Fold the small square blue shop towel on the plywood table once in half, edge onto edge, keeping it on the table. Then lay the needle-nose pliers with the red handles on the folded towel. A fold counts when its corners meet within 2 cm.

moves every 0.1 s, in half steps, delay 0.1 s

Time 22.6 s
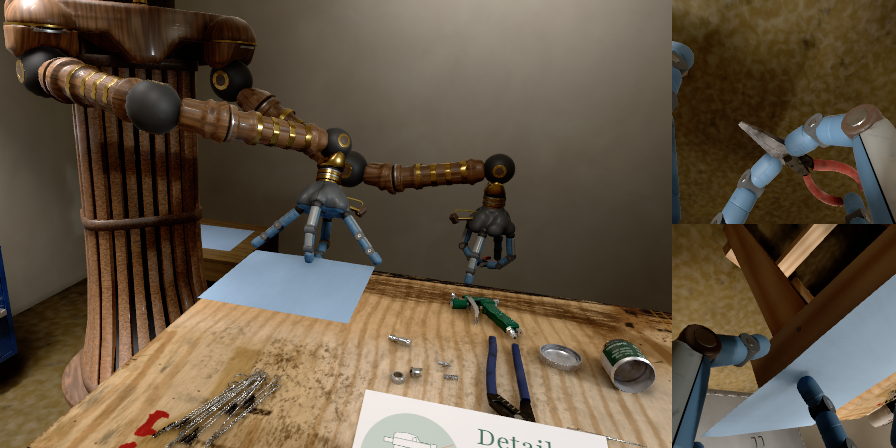C517 R492600508486583446479444420045t500467678i645500659m500532679r355500659e407519505 L611625568500600500419500559012t500515661i615500677m500484661r384500676e511564599

R494484487m500500501
R495492496m500501501
hold
hold
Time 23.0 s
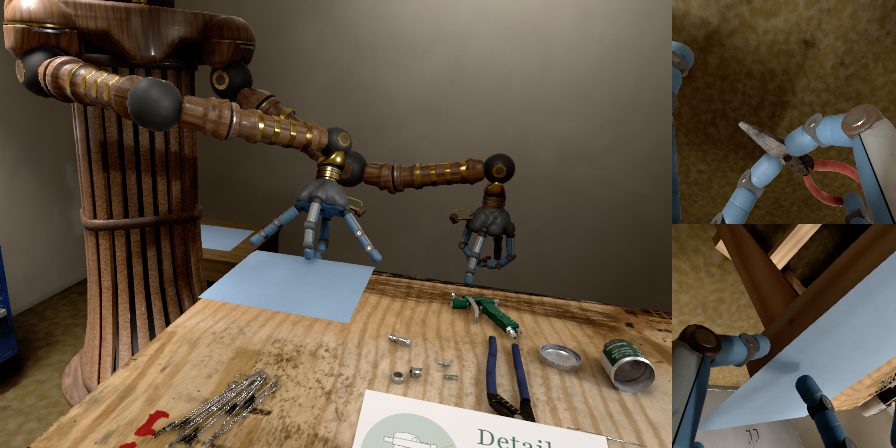C517 R491598506486583446479444420045t500467678i645500659m500532679r355500659e406518504 L611625568500600500419500559012t500515661i615500677m500484661r384500676e511564599

hold
hold
Rt500511501i506500494m500492500r494500494
Rt500512501
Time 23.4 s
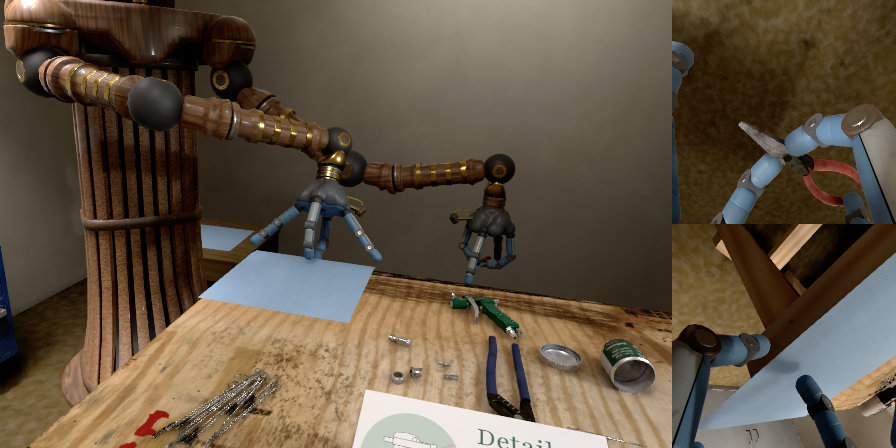C517 R491598506486583446480444420044t500468678i645500659m500532679r355500659e406518504 L611625568500600500419500559012t500515661i615500677m500484661r384500676e511564599

Rt500512500m500492500
Rt500513499i506500494m500490498r494500494
Rt500515497m500489498
Rt500515496m500489497
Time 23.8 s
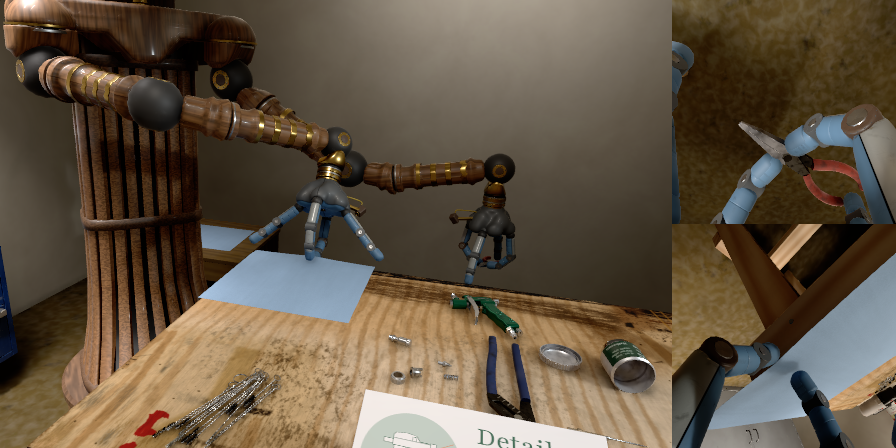C517 R491598506486583446480444420020t500482679i649500655m500522679r351500655e406518504 L611625568500600500419500559012t500515661i615500677m500484661r384500676e511564599

Ri501500499m500488495r499500499
Rt500504498m500487494
Rm500487494
Rm500487493
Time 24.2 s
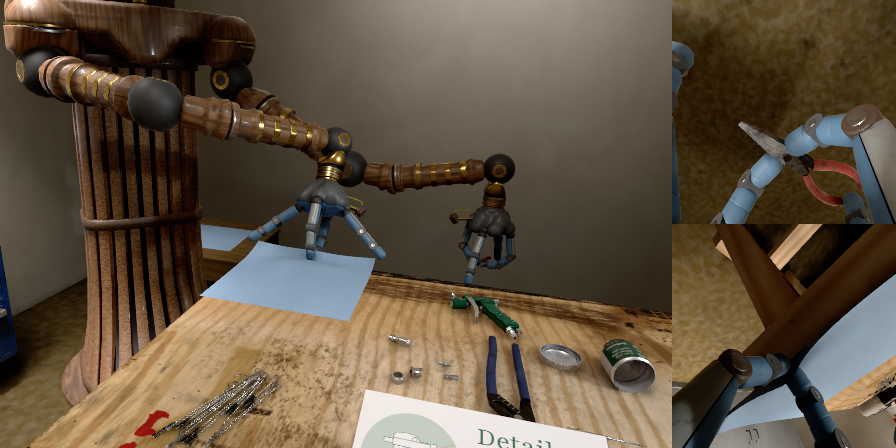C517 R491598506486583446480444420000t500494677i653500651m500513677r347500651e406518504 L611625568500600500419500559012t500515661i615500677m500484661r384500676e511564599

Rm500486492
Rm500485492
R497496499
R495484496497500499500m500485491
R494468492
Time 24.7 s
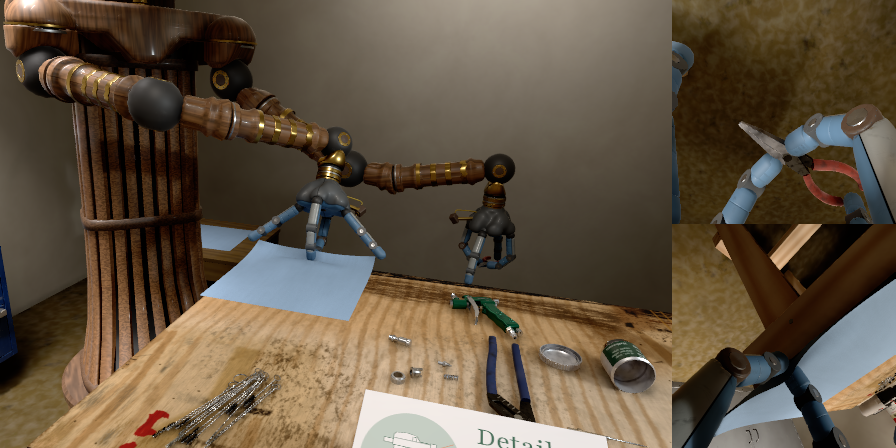C517 R491597506486582445480443420000t500492677i652500651m500512678r348500651e406518504 L611625568500600500419500559012t500515661i615500677m500484661r384500676e511564599

R493448483503500498500
R488434472511502498500e481464472
R484428455519502496500
R483428444527500493500
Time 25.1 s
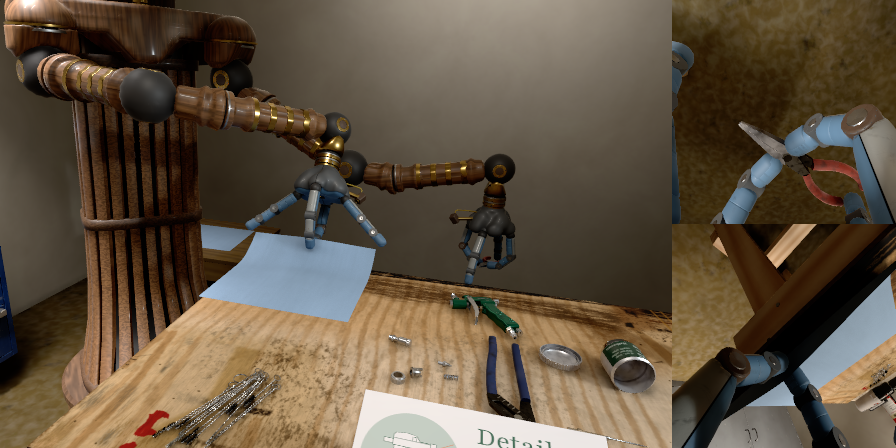C517 R490586501487585449478448418000t500492677i652500651m500512678r348500651e401510496 L611625568500600500419500559012t500515661i615500677m500484661r384500676e511563599

R477438428533500492500
R475446418535500491500e437488437
R474460409535500491500e438496445
R473470404535500491500e444506454
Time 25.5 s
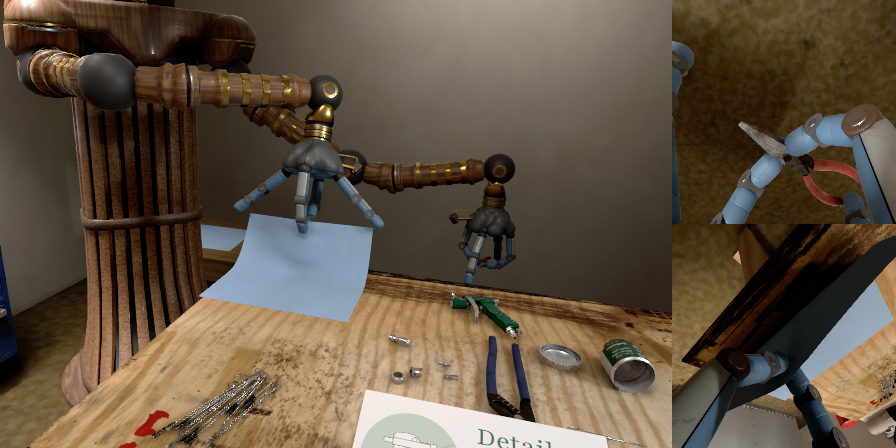C517 R486574488492595469477468408000t500492677i652500651m500512678r348500651e390507485 L611625568500600500419500559012t500515661i615500677m500484661r384500676e511563599

R472486403536500489500e452518462
R471498401535502491500e459522472
R471512406533502492500e477526484
R473522414530500491500e490530492
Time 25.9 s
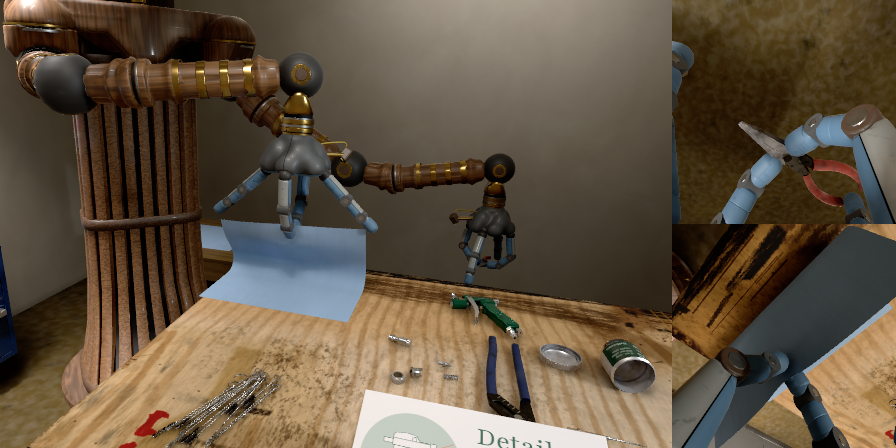C517 R481571467499600495475495403000t500492677i652500651m500512678r348500651e377510475 L611625568500600500419500559012t500515661i615500677m500484661r384500676e511564599

R477532428528500491500e500528500
R481540440526500492500
R483546454526500492500
R487542463526500492500
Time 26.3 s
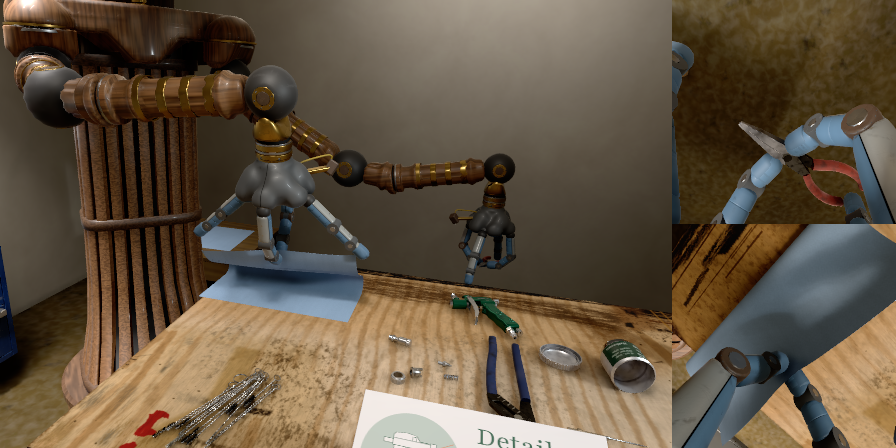C517 R477578451505598519476519405000t500492677i652500651m500512678r348500651e375516474 L611625568500600500419500559012t500515661i615500677m500484661r384500676e511564599

R489536474523500494500
R493528483518502495500
R493520493512502496500
R493510500506500498500
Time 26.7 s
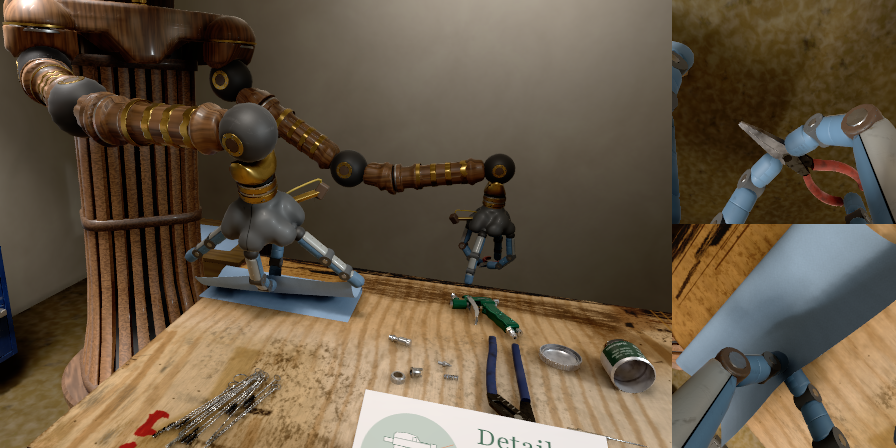C517 R476587444510592538477539411000t500492677i652500651m500512678r348500651e385519482 L611625568500600500419500559012t500515661i615500677m500484661r384500676e511564599

R493500505
R493496507497500499500
hold
hold
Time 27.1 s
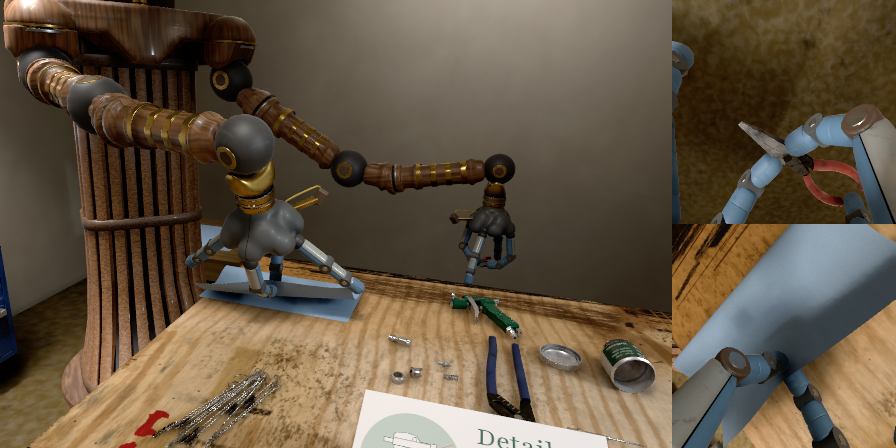C517 R476588444510591539477541412000t500492677i652500651m500512678r348500651e386519483 L611625568500600500419500559012t500515661i615500677m500484661r384500676e511564599

hold
hold
R495498513504500499500
R496498519508500497500
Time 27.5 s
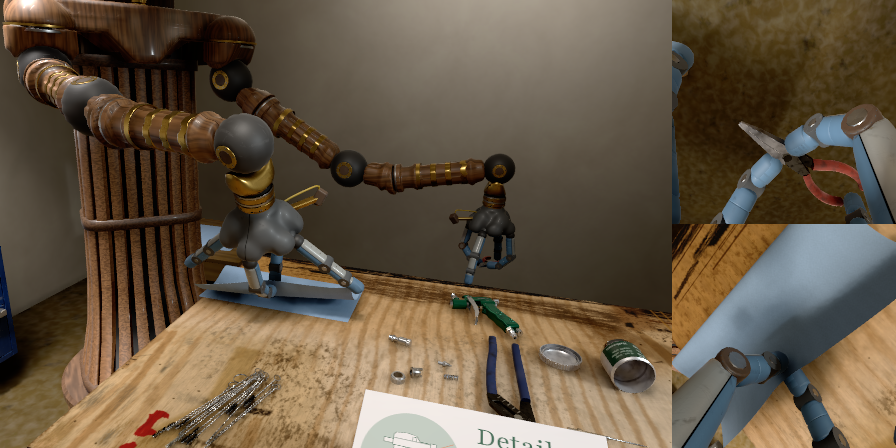C517 R476588444510592539477540411000t500492677i652500651m500512678r348500651e386519482 L611625568500600500419500559012t500515661i615500677m500484661r384500676e511564599

R497498524508500497500
R494498519508500497500
R493498515
hold
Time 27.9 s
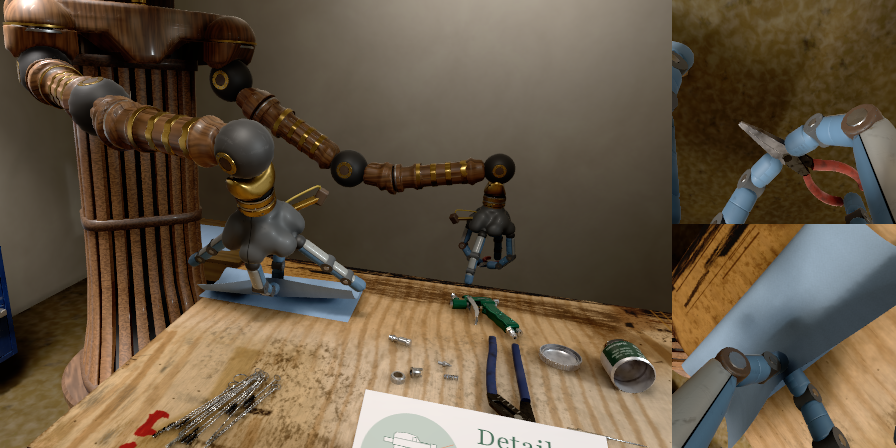C517 R477588447512589545478547414000t500492677i652500651m500512678r348500651e389519485 L611625568500600500419500559012t500515661i615500677m500484661r384500676e511564599

hold
hold
R491496508
R491494508
